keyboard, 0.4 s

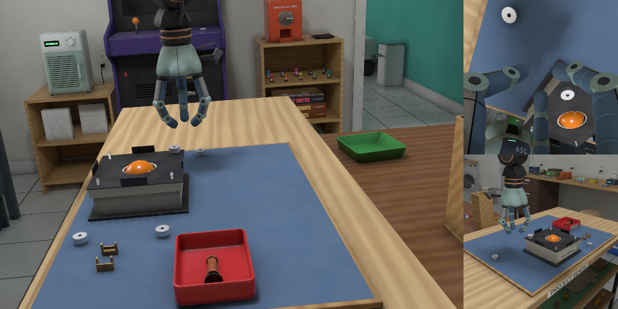R -112 271 951, 0 100 0, 8 0 -100, 31, tips 0 -24 147, 21 11 146, -21 12 146. Base. Camera 388, -2 35 94, 100 6 0

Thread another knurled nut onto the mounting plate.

> d12 f6 w44 q45 x1
